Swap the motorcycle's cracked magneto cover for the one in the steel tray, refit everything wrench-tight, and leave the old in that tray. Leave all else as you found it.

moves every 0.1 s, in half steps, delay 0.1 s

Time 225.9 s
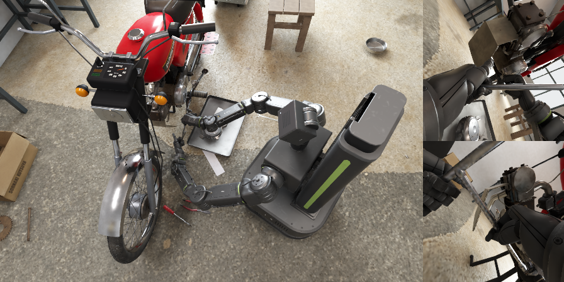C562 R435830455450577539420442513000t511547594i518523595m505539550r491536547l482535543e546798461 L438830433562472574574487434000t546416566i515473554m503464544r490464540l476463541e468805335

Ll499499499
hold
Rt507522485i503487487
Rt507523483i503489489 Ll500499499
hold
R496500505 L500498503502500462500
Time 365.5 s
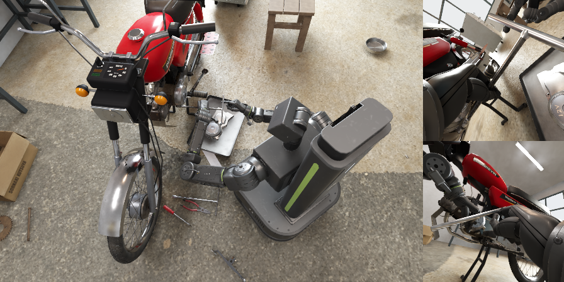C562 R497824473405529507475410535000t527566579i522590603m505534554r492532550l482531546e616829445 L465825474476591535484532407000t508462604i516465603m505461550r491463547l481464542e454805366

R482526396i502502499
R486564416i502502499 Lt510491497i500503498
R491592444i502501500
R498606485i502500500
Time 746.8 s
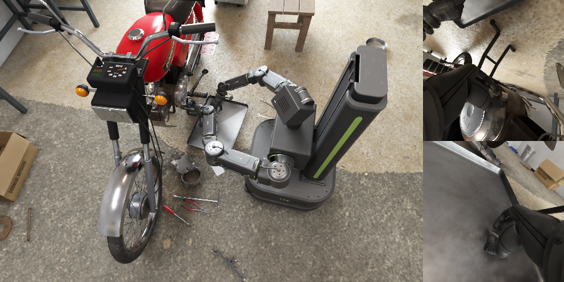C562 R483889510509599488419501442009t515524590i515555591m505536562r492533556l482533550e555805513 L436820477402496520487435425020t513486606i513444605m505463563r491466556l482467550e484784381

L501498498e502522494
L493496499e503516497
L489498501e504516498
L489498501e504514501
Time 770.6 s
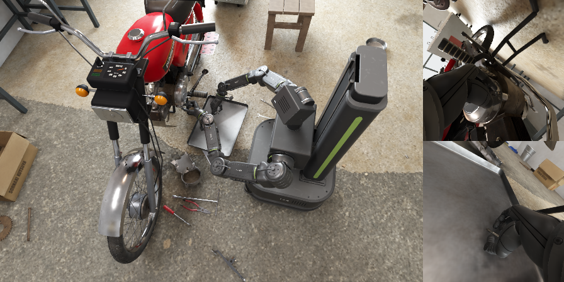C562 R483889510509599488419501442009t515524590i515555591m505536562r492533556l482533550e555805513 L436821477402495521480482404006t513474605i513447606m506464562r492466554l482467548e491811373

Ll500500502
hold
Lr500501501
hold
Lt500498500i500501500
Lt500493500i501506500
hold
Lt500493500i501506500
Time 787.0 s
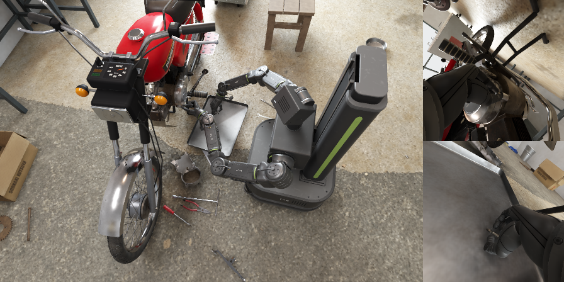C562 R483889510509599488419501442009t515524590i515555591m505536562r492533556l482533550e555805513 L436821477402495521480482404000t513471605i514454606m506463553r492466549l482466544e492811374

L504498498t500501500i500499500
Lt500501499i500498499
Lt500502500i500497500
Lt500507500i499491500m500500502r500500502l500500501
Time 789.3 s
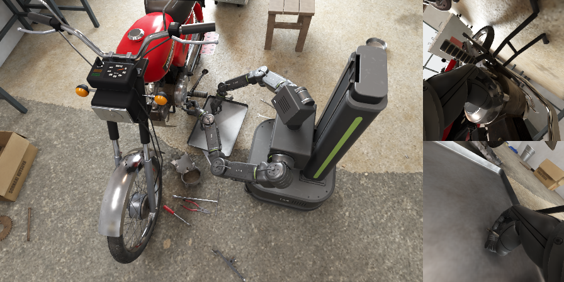C562 R483890510509599488419501442003t515529591i515551592m505536562r492533556l482533550e555805513 L437820477402495521480482404012t512478605i513443605m505464562r491467555l482467550e492811373

hold
Rt499502500i500495500
Rt499503500i500495500
hold
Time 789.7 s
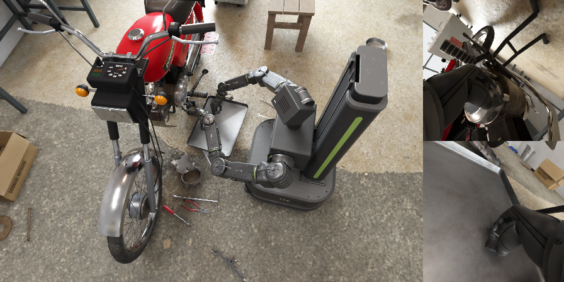C562 R483890510509599488419501442000t515530590i516546592m505536562r492533556l482533550e555805513 L437820477402495521480482404012t512478605i513443605m505464562r491467555l482467550e492811373

Rt500501499i500499499l500500499
Rt501503498i501497498m500500498r500500498l501500498
Rm500500497
Rt501504498i501496498r500500497l501500498
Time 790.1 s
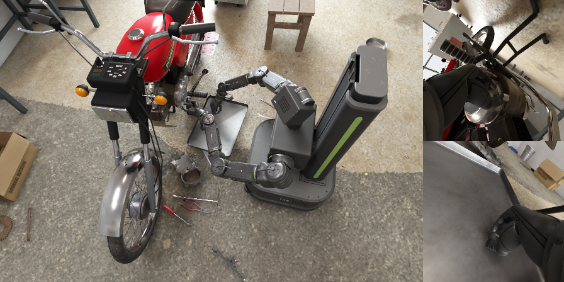C562 R483890510509599488419501442000t515531590i516545591m505536562r492533555l482533550e555805513 L437821477402495521480482404012t512478605i513443605m505464562r491467555l482467550e492811373

Rm500500497l500500498
hold
Rm500500497r500500498l500500498
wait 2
Rm500500498r500501498l500501498
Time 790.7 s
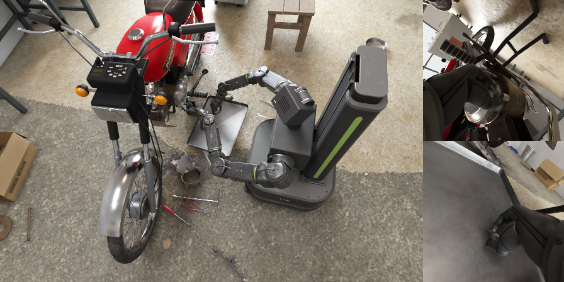C562 R483890510509599488419501442000t515531590i516544591m506536556r492533551l482533546e555805513 L437820477402495521480482404012t512478605i513443605m505464562r491467555l482467550e492811373

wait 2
R500492500 L508498497
R501486498m500501499r499501499l500501499 L517498496
R500480500 L527498494
R500476500 L533498492
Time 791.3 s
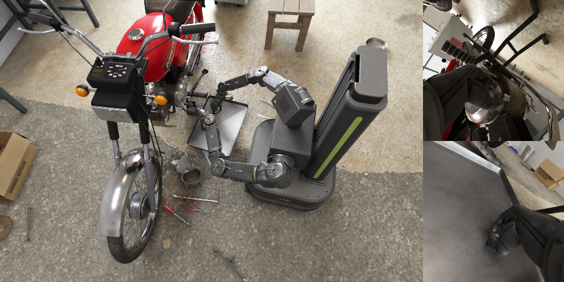C562 R483889510509599488419501442000t515531590i516544591m506537555r492534549l482534544e555805513 L438820477402495521480482404012t512478605i513443605m505464562r491467555l482467550e492812373

R500470500 L543500484
R501462498 L552498477
R500450500 L557498468
R498442499 L560498462
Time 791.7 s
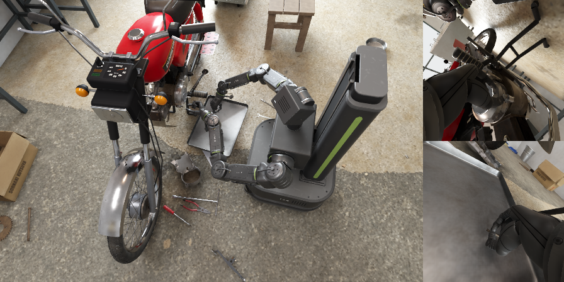C562 R483886510509599489419501442000t515531590i516544591m506537554r491535548l482535544e557802515 L444821475402496521480482404012t512478605i513443605m505464562r491467555l482467550e492814370

R500438500 L561498461
R500440500 L560498462
R500458500 L552498468
R500476500 L541498475e503510479
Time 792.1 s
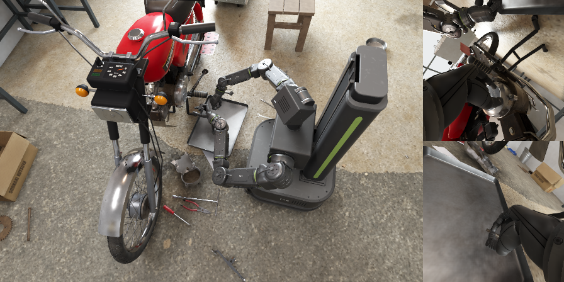C562 R483875510509599489419501442000t515531590i516544591m506537554r491535548l482535544e560796519 L455820468402496521480482404012t512478605i513443605m505464562r491467555l482467550e493818363

L524500484
L512498492
hold
hold
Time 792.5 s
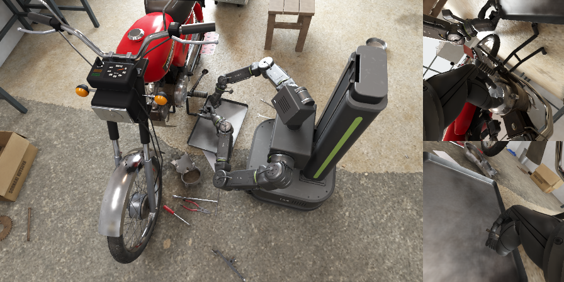C562 R483872510509599488419501442000t515531590i516544591m506537554r491535548l482535544e561795519 L460820465402496521480482404012t512478605i513443605m505464562r491467555l482467550e494820360

hold
R501494490503496508500 L504500495501500493500
R501490477508492515500 L511500491505500486500
R502486464514486526500 L518502486507498477500
R503484454518482531500 L520504483508496473500
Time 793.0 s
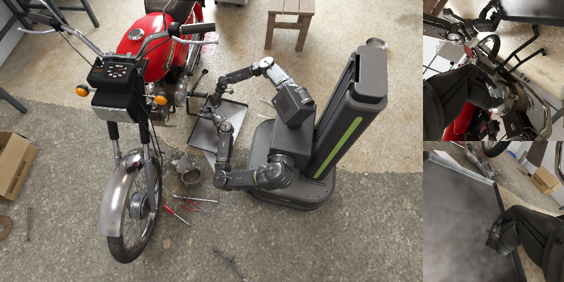C562 R483872509506599490420499440000t515531590i516544591m506537554r491535548l482535544e562794520 L461821465402499521479483404012t512478605i513443605m505464562r491467555l482467550e494820360

R504484450521478537500 L523504480506496468500
R505484449521478537500 L524506479506496466500
R502482449522478538500 L526506480508498464500
R504482450521478537500 L526506480510496464500
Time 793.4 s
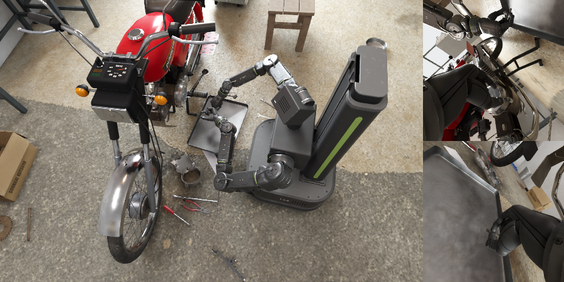C562 R483870502490599500427492432000t515531590i516544591m506537554r491535548l482535544e568793522 L464822462403512520479490403012t512478605i513443605m505464562r491467555l482467550e495822358

R502484449521478537500 L526506480510496464500
R504484447521478537500 L524504479509496465500
R504484447521478537500 L524506479508496464500
R504484450522478538500 L524506479508496464500
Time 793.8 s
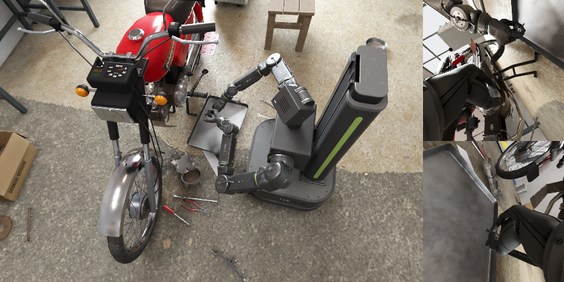C562 R483867493465593510440486421000t515531590i516544591m506537554r491535548l482535544e573792523 L469824458408534519480501402012t512478605i513443605m505464562r491467555l482467550e497824356

R502486452522478538500 L524506479509496463500
R502486449520478538500 L524506479510496464500
R502486446521476537500e524536491 L524506479509496465500
R502484446521478537500e537554485 L524506479509496465500
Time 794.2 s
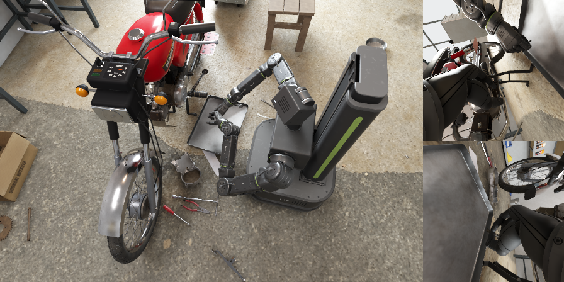C562 R482864485444581516454485412000t515531590i516544591m506537554r491535548l482535544e574791523 L474826455417552519483510402012t512478605i513443605m505464562r491467555l482467550e498826353

R504486450522478538500 L523506477508496464500
R504486453522480538500 L521506479508496464500
R503486454522478538500 L521508479508496464500
R501488453522478538500 L523508480509496465500
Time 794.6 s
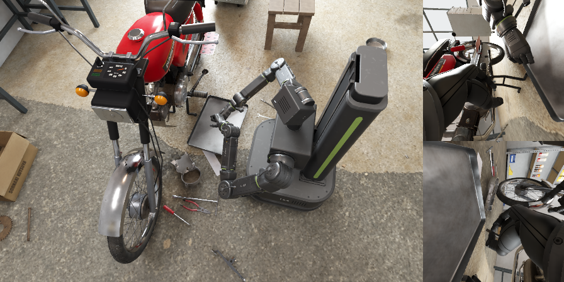C562 R482861477426565516469488406000t515531590i516544591m506537554r491535548l482535544e580800520 L478828451429567521489518402012t512478605i513443605m505464562r491467555l482467550e500828351

R501486453522478538500 L523508477509496465500e508508478
R501488450522478538500 L523508477509496465500
R501488453522478538500 L523508477509496463500
R500488452522478538500 L521508479509498463500
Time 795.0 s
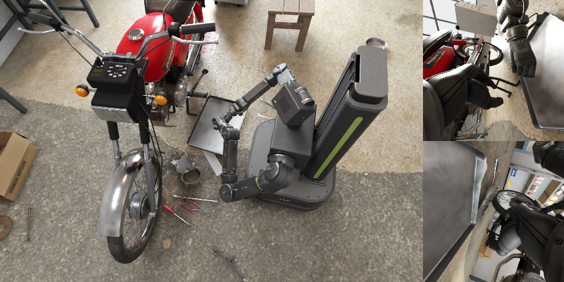C562 R482859469412545512484495401000t515531590i516544591m506537554r491535548l482535544e583807517 L482830448443579523495524403012t512478605i513443605m505464562r491467555l482467550e502830347

R500488455522478538500 L521508479509498463500
R500488452521478537500e485514492 L521508479509496465500
R500488455521478537500e481510494 L521510479509496465500
R498488453521478537500e476508495 L520514480509496465500
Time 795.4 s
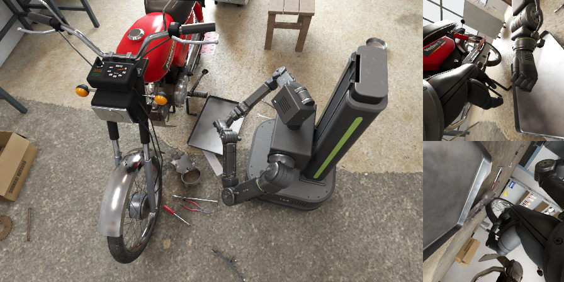C562 R482857461404526506495505400000t515531590i516544591m506537554r491535548l482535544e583811515 L486831445459587526502529404012t512478605i513443605m505464562r491467555l482467550e504832344

R498486453522478538500e471506496 L512522484506498468500
R497488455522478538500e464502498 L504530490505498473500
R497486455522478538500e462502498 L494536495504498480500
R499488456521478537500e460500497 L489538501505498486500
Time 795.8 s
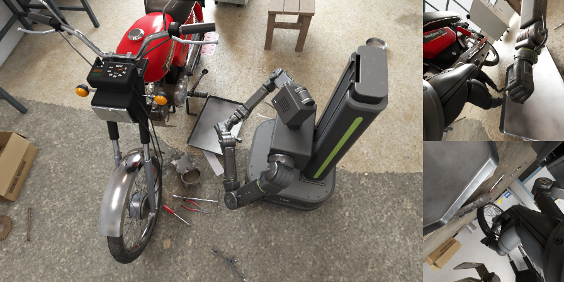C562 R481854452400501494506519402000t515531590i516544591m506537554r491535548l482535544e578812514 L490835441478593530510533406012t512478605i513443605m505464562r491467555l482467550e507833340

R499488462518482531500e464498498 L486534504
R499492470514486523500e469494499 L488528505
R497494482509490514500 L490516502
L494506500500500500500
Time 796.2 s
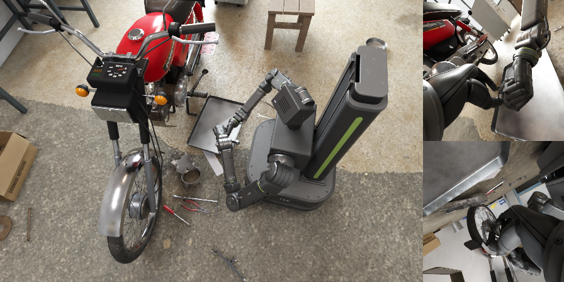C562 R481851445403483482512531406000t515531590i516544591m506537554r491535548l482535544e572812514 L488841442484593532513534407012t512478605i513443605m505464562r491467555l482467550e509835338

hold
R500498500500500500500 L500500500
hold
hold
hold
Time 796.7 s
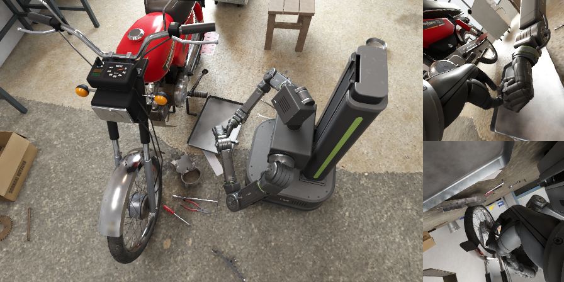C562 R481851444404481479514533407000t515531590i516544591m506537554r491535548l482535544e570811514 L487842442484594531513534407012t512478605i513443605m505464562r491467555l482467550e509834338

hold
hold
L500498500
L499498502
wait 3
L500500500496508502500
L500500503490516505500
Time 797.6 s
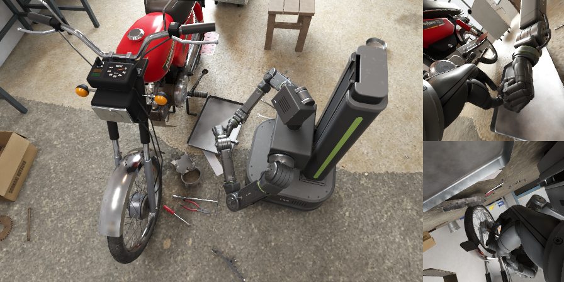C562 R481851444404481479514533407000t515531590i516544591m506537554r491535548l482535544e571811514 L487842442484594531513534407012t512478605i513443605m505464562r491467555l482467550e509834338

L499500502485526508500
L497502503482532508500
L497502503479536508500
L497504503478536510500
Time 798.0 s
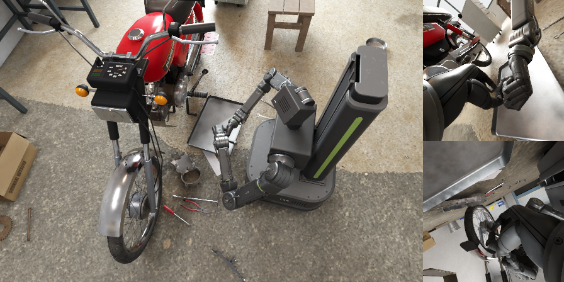C562 R481851444404481479514533407000t515531590i516544591m506537554r491535548l482535544e571811514 L487843443484595527501527404012t512478605i513443605m505464562r491467555l482467550e504831339

L496504505481534510500
L495508506482528508500
L493510505489518504500
L492512503
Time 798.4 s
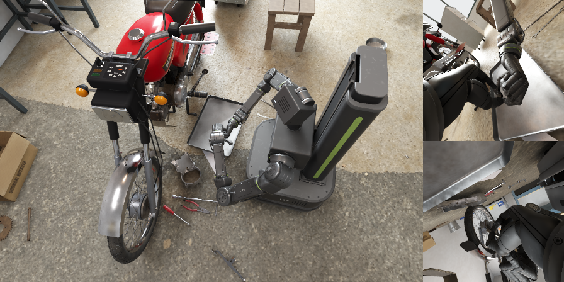C562 R481851444404481479514533407000t515531590i516544591m506537554r491535548l482535544e571811514 L486844443483597519480515403012t512478605i513443605m505464562r491467555l482467550e497825343

L493512502
L495510503
hold
hold
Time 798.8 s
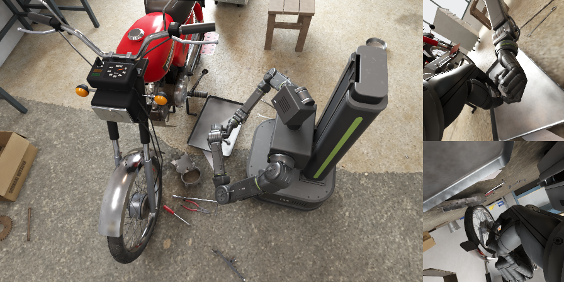C562 R481851444404481479514533407000t515531590i516544591m506537554r491535548l482535544e571811514 L485846444484597517476512404012t512478605i513443605m505464562r491467555l482467550e496824344

hold
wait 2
Lt500493499i500505500
hold
Li500505500
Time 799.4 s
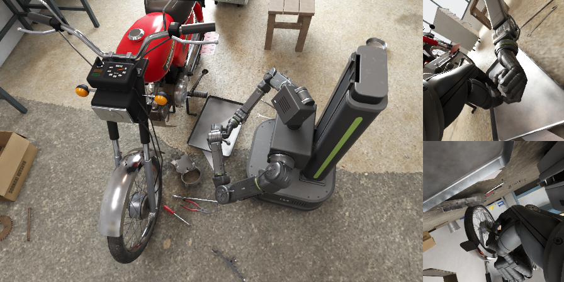C562 R481851444404481479514533407000t515531590i516544591m506537554r491535548l482535544e571811514 L485846444484597517476513404008t512475605i513445605m505464562r491467555l482467550e496824344

Lt500496500i500505500
Lt500496500i501505500
Lt500501500i501505500
Lt500502500i501506500
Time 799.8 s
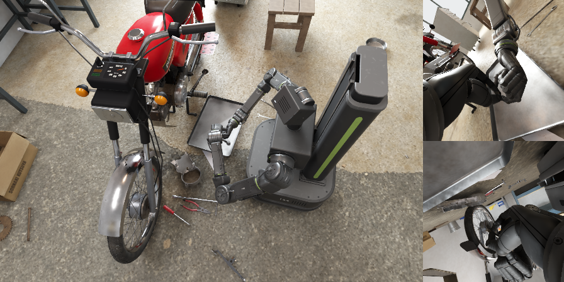C562 R481851444404481479514533407000t515531590i516544591m506537554r491535548l482535544e571811514 L485846444484597517476513404001t513471605i513450606m505464562r491467555l482467550e496824344

Li500506500
Lt500494499i500504498
Lt501489497i501507496m500500498r500499498l501500498
Rt501503499i500496498r500501500 L498500499t501487496i502509495m500500497r500500497
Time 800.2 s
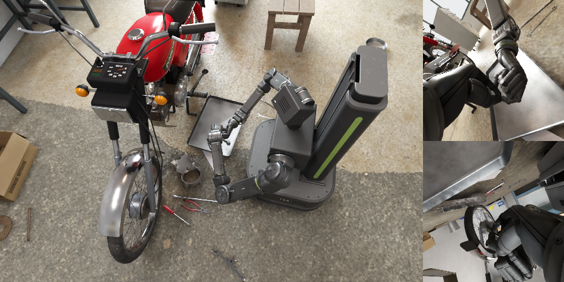C562 R481851444404481479514533407000t515531590i516544591m506537554r491535548l482535544e570811514 L485846444484597517476513404000t512472605i514454606m505464562r491467555l482467550e496824344

Li502510496
Lt500494498i501506498m500500497r500500498l500500498
L500498500m500500497r500500498
Lt501494499i501507498r500500498l500500498
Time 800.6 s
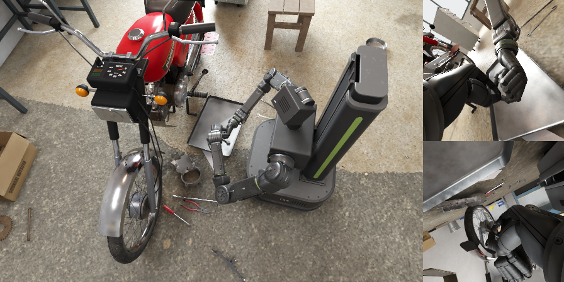C562 R481851444404481479514533407000t516531590i516544591m506537554r491536548l482535543e571811514 L485846444484597517476513404000t512470604i514454605m505464559r491466552l482467547e496824344

Lm500500497r500500498
hold
Lm500499498r500499498l500499499
hold
hold
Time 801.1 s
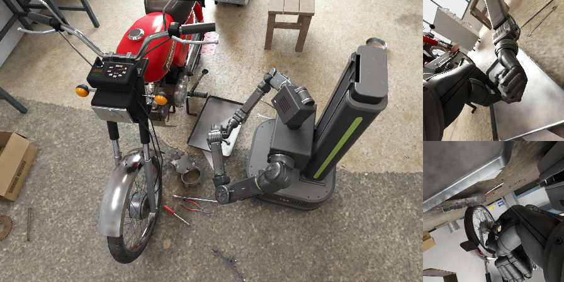C562 R481851444404481479514533407000t516531590i516544591m506537554r491536548l482535543e571811514 L485846444484597517476513404000t513470605i514454605m505463555r492466550l482466545e496824344

Rt500502499i500498499
Rt500501500i500499500
Rt500499500i500501500
Rt500498500i500502500
Rt500497500i500503500
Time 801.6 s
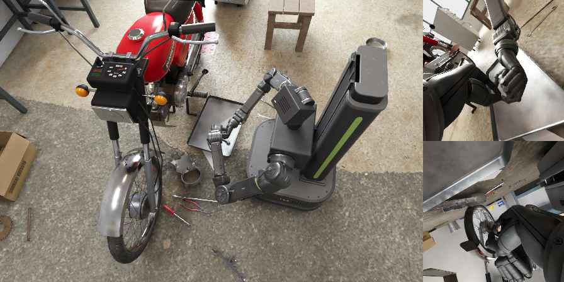C562 R481851444404481479514533407000t516530590i516544592m506537554r491536548l482535543e571811514 L485846444484597517476513404000t513470605i514454605m505463555r492466549l482466545e496824344

Rt500497500i499503500
Rt499492500i498510500m500499503r500499502l500500501
Rt499492501i499511500m500500505r500499504l500500503
Rt499495500i499509500m500500505r500500503l500499503
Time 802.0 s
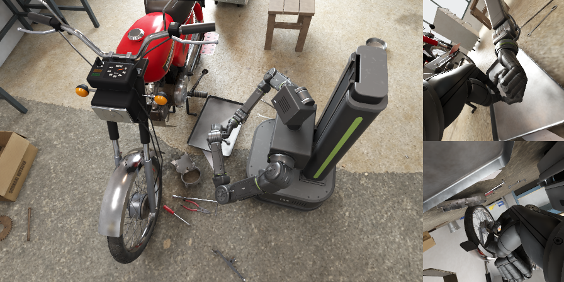C562 R481851444404481479514533407004t516526590i515549592m506537554r491536549l482535544e571811514 L485846444484597517476513404000t513470605i514454605m505463555r492466549l482466545e496824344

Rt499498500m500500505r500500503l501498504
hold
Rm500500503r500500502l501499502
Rl500500502
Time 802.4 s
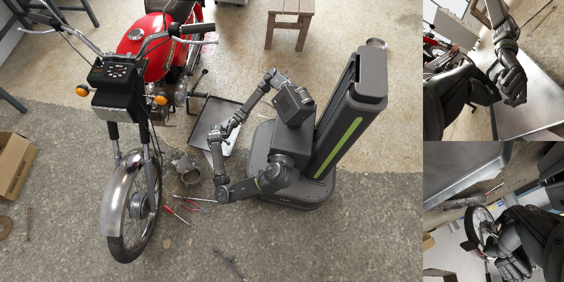C562 R481851444404481479514533407014t515521591i514557592m506537560r491535552l482533548e571811514 L485846444484597517476513404000t513470605i514454605m505463555r492466549l482466545e496824344

Rr500500501
hold
Rr500499501
hold
Lt502493498i501506498r500499500
R504500501
R511504502
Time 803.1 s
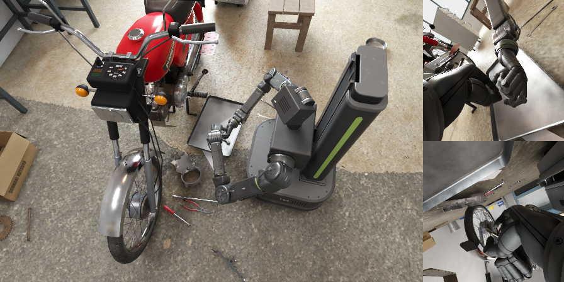C562 R481851444404481479514533407014t514521590i514558592m506537562r491534555l482533550e571811514 L485846444484597517476513404000t513470605i514454605m505463555r492465549l482466545e496824344

R522508506
R530512508
R548514512
R568518514
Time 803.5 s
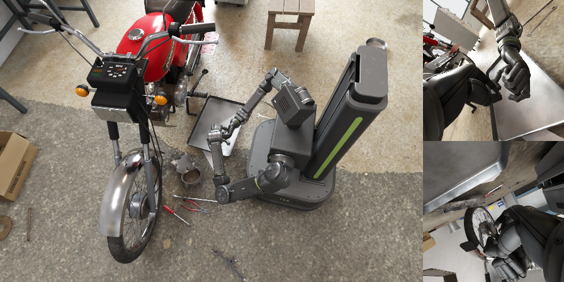C562 R485852445404481479514533407014t514521590i514558592m506537562r491534555l482533550e572811514 L485846444484597517476513404000t513470605i514454605m505463555r492465549l482466545e496824344

R576516516
R569512512
R547508510
R526504504
